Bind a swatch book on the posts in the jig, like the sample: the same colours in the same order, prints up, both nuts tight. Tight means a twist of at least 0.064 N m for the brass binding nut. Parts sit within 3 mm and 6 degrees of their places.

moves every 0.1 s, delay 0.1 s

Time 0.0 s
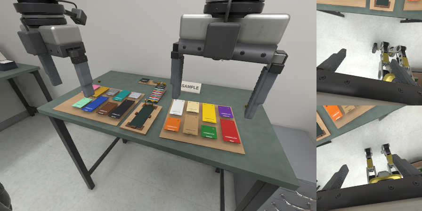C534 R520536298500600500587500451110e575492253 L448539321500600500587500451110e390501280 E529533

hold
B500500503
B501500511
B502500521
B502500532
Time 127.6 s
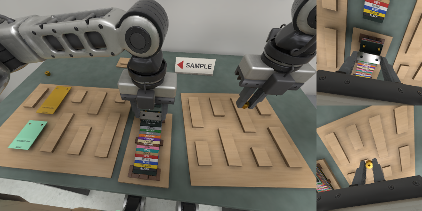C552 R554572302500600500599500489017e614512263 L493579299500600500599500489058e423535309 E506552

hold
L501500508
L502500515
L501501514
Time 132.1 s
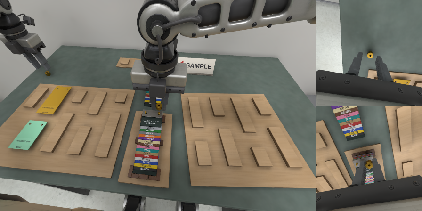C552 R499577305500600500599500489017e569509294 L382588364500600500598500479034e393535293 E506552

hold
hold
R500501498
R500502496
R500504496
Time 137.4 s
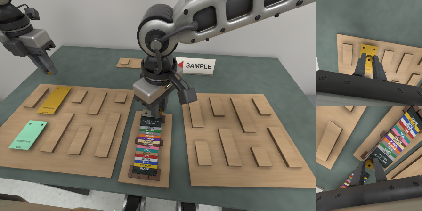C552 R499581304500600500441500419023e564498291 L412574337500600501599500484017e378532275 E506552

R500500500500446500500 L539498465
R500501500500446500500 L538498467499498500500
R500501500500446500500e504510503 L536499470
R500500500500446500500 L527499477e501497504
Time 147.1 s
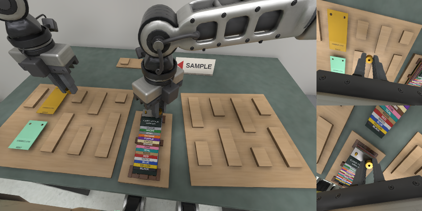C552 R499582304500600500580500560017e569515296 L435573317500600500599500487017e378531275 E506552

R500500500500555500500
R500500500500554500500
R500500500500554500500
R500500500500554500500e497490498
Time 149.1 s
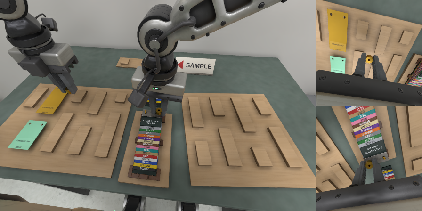C552 R499581304499600499405500533017e559491288 L435573317500600500599500488017e378531275 E506552

R500500500500554499500
R500500500500554500500
R500500500500550500510
R500500500500531500506
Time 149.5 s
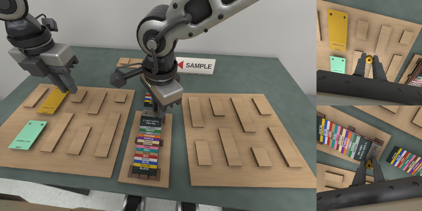C552 R499582304499600500459500591017e554484283 L435573317500600500599500488017e378531275 E506552

R500500500500511500500
hold
R500500500500496499500
R500500500500477499500
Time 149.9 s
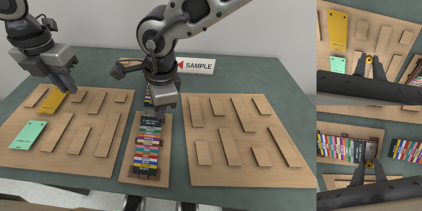C552 R499582304500600500476500597023e551482281 L435573317500600500599500487017e378531275 E506552

R500500500500456500500
R500500500500447501500
R500500500500446500500
R500500500500446500500
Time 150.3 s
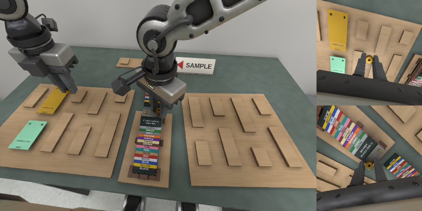C552 R499582304500600500423500564023e556486285 L435573317500600500599500488017e378531274 E506552

R500500500500446500500
R501500500500446500500
R500500500500446500500
R500500500500446500500
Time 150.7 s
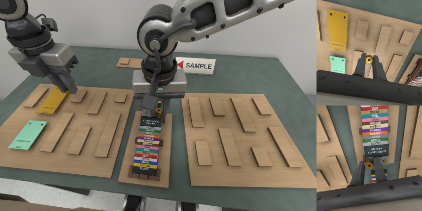C552 R499581304500600499401500487023e561494289 L435573317500600500599500488017e378531275 E506552

R500500501500446501500e507511505
R500500500500446501500
R500500500500446500500
R500500500500445500500
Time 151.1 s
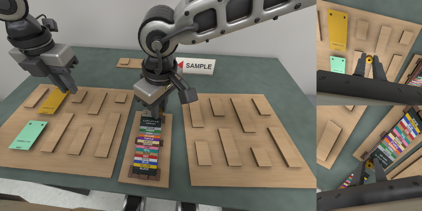C552 R499582304500600499442499418023e564499291 L435573317500600500599500488017e378531275 E506552

R500500500500446500500
R500500500500446500500
R500500500500446500500e503508502
R500500500500446501500
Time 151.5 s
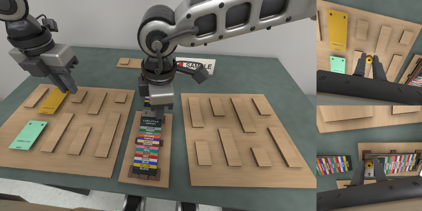C552 R499581304500600499530499405023e567506294 L435573317500600500599500488017e378531274 E506552

R500500500500446501500
R500500500500446500500
R500501500500445500500e501507502
R500500500500445500500
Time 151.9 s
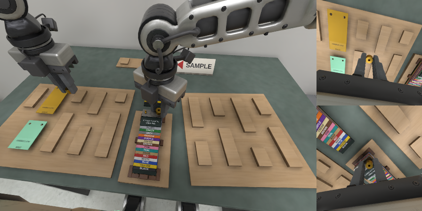C552 R499581304500600500586500448023e568509294 L435572317500600500599500488017e378531275 E506552

R500500500500446500500
R500500500500446500500
R500500500500446500500
R500500500500446500500e501505501
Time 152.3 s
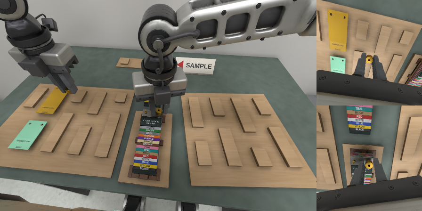C552 R499581304500600500596500528023e569513295 L435573317500600500599500488017e378531275 E506552

R500500500500446500500
R500500500500446500500
R500501500500449500500
R500500500500468500500
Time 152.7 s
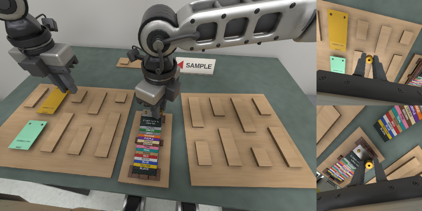C552 R499581304500600500546500589023e569516296 L435573317500600500599500488017e378531275 E506552

R500500500500489500500
R500500500
hold
R500500500500500500490
hold
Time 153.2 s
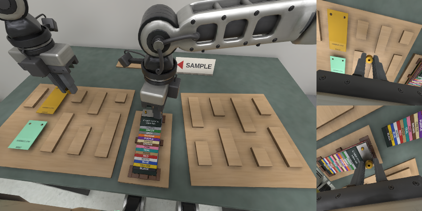C552 R499582304500600500528500596023e570517296 L435573317500600500599500488017e378531275 E506552

hold
hold
R500500500500504500500
R500500500500523500494e500494499
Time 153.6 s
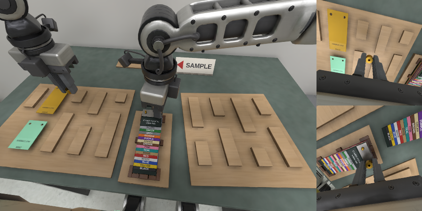C552 R499582304500600500528500596017e570517296 L435573317500600500599500488017e378531275 E506552

R500500500500543500500
R500500500500553500500
R500500500500554500500
R500500500500554500500e499490498
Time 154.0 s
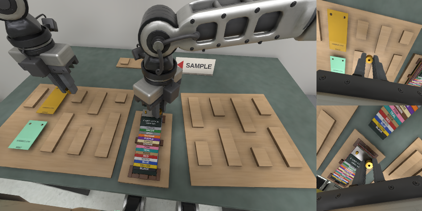C552 R499582304500600500574500568017e569515296 L435573317500600500599500488017e378531275 E506552

R500500500500554500500
R500500500500554500500
R500500500500555500500
R500500500500555500500
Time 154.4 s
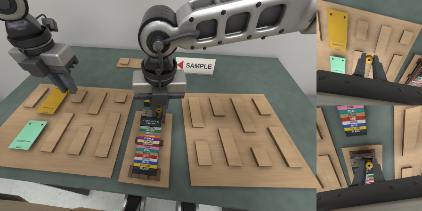C552 R499582304500600500600500492017e569511295 L435573317500600500599500488017e378531275 E506552

R500500500500554500500
R500500500500554500500e497488497
R500500500500554499500
R500500500500554499500
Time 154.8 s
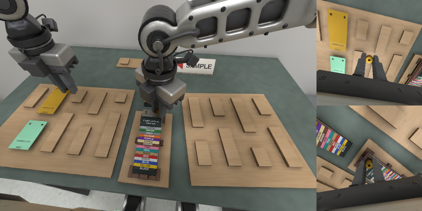C552 R499582304500600500562500422017e568508294 L435573317500600500599500488017e378531274 E506552

R500500500500554500500
R500500500500555500500
R500500500500555500500e495487496
R500500500500554500500
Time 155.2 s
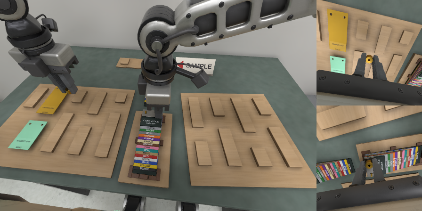C552 R499582304500600499485500401017e566504293 L435573317500600500599500488017e378531275 E506552

R500500500500554500500
R500500500500554500500
R500500500500554499500
R500500500500554499500e491485493
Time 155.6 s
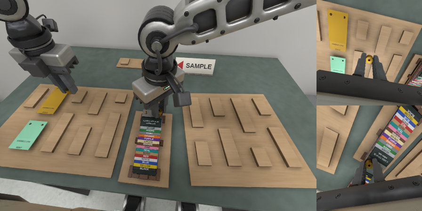C552 R499582304500600500417500444017e564499291 L435573317500600500599500488017e378531275 E506552

R500500500500554500500
R500500500500554500500
R500500500500555500500
R500500500500555500500
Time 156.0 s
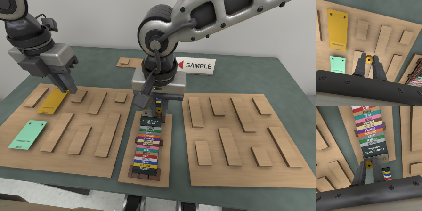C552 R499582304500600499403500522017e560492288 L435573317500600500599500488017e378531275 E506552

R500500500500554500500e486483490
R500500500500554499500
R500500500500550499510
R500500500500531500506
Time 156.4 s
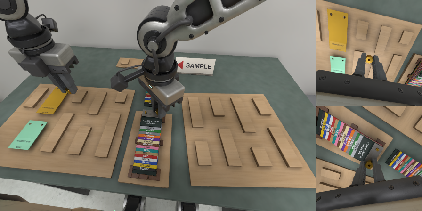C552 R499582304500600500451500587017e554485284 L435573317500600500599500488017e378531275 E506552

R500500500500507500500
R500500500500480500500
R500500500500459500500
R500500500500450500500
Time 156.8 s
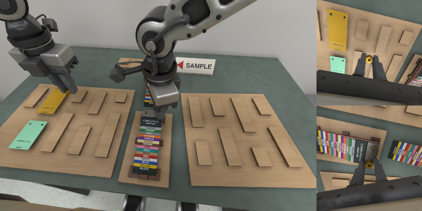C552 R499582304500600500463500593023e553484283 L435573317500600500599500487017e378531275 E506552

R500500500500448500500
R500500500500448500500
R500500500500448500500
R500500500500448500500
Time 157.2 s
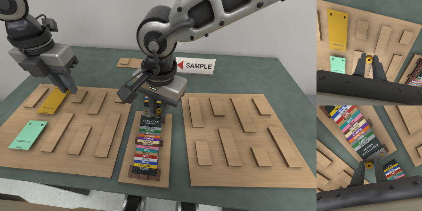C552 R499582304500600500409500541023e559491287 L435573317500600500599500488017e378531274 E506552

R500500500500449500500
R500500500500449500500
R500500500500448500500
R500500500500448500500e506510504
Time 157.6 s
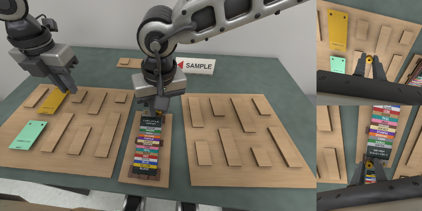C552 R499582304500600500406500465023e563497291 L435573317500600500599500488017e378531274 E506552

R500500500500448500500
R500500500499449500500
R500501500499449500500
R500501500500448500500
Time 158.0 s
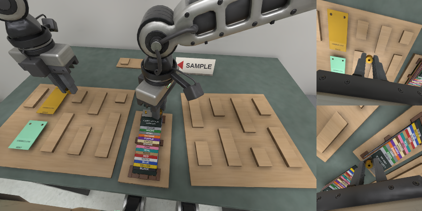C552 R499582304501600499459500409023e565502293 L435573317500600500599500488017e378531275 E506552

R500500500500448501500e504507502
R500500500500448501500
R500500500500448500500
R500500500500448500500
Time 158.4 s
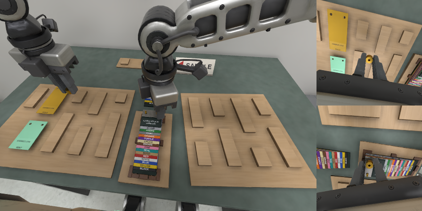C552 R499582304500600500536500407023e567507294 L435573317500600500599500488017e378531275 E506552

R500500500500449500500
R500500500500449500500
R500500500500448500500e501505501
R500500500500448500500
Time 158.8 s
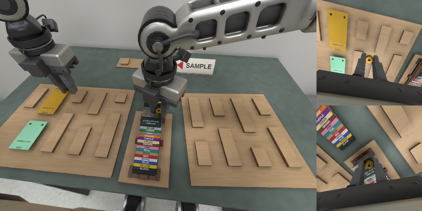C552 R499582304500600500591500459023e568511295 L435573317500600500599500488017e378531274 E506552

R500500500500452500500
R500500500500470500500
hold
hold
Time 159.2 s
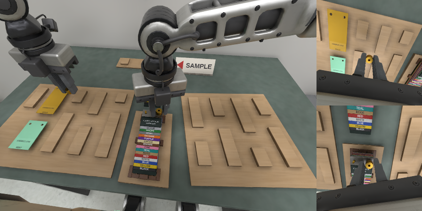C552 R499582304500600500598500522023e569513295 L435573317500600500599500488017e378531274 E506552

R500500500500500500486
hold
hold
hold
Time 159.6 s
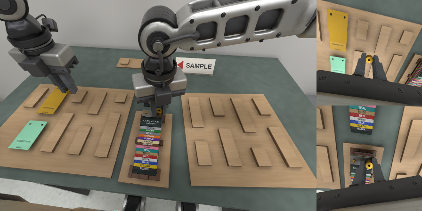C552 R499582304500600500597500524017e569513295 L435573317500600500599500488017e378531274 E506552

R500500500500504500500
R500500500500523500500
R500500500500543500500
R500500500500552500500e498490498
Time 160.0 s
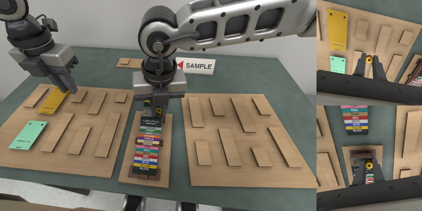C552 R499582304500600500600500500017e569513295 L435573317500600500599500488017e378531274 E506552

R500500500500554500500
R500500500500555500500
R500500500500555500500
R500500500500554500500e496489497
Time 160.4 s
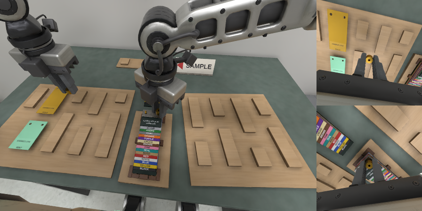C552 R499582304500600500568500427017e568510295 L435573317500600500599500487017e378531275 E506552

R500500500500554500500
R500500500500555500500
R500500500500555500500
R500500500500554499500
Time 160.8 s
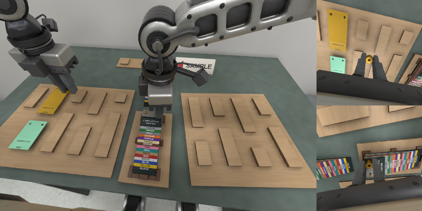C552 R499582304500600500482500402017e566504293 L435573317500600500599500488017e378531275 E506552

R500500500500554499500e494487496
R500500500500555500500
R500500500500555500500
R500500500500554500500e493486494
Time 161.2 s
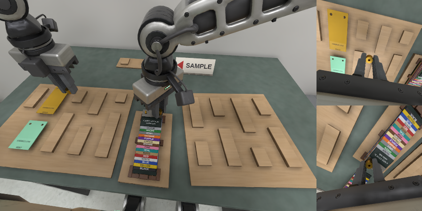C552 R499582304500600499421500438017e565500292 L435573317500600500599500488017e378531275 E506552

R500500500500554500500
R500500500500554500500
R500500500500555500500
R500500500500555500500
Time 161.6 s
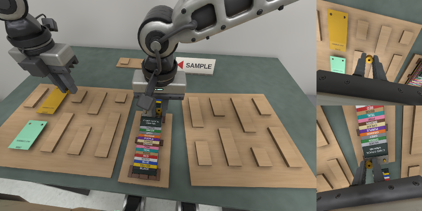C552 R499582304500600500401500516017e561494289 L435573317500600500599500488017e378531275 E506552

R500500500500554499500
R500500500500554499500e485483490
R500500500500551500500
R500500500500532500500
